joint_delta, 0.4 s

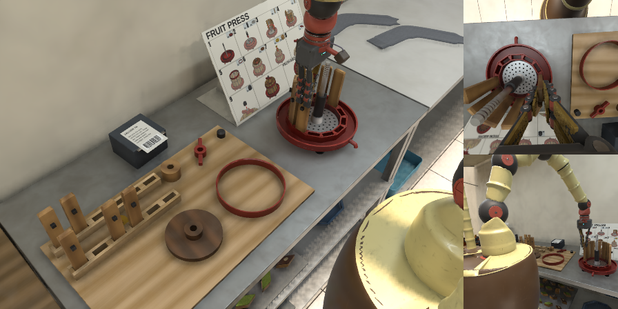R joints 22 21 36 86 0 38 -29, 567 -211 169, -1 0 -100, -13 99 0, 11. Torso joints 343. Base. Camera -13 509 884, 54 -43 -72, -61 -79 1

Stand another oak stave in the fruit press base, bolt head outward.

R500505501497500497501496 B500500500
